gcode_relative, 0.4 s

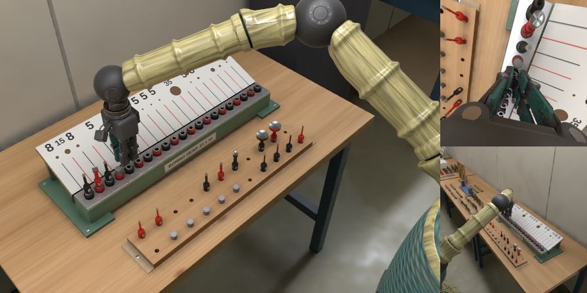R 891 -22 140, 0 0 -100, 97 -24 0, 13. Base. Camera 219 600 1043, 37 -61 -70, -85 -53 0

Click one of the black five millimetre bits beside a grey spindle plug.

G91 G1 X0.4 Y-0.2 Z-3.6 A0.0 B0.0 C0.0 S0.0
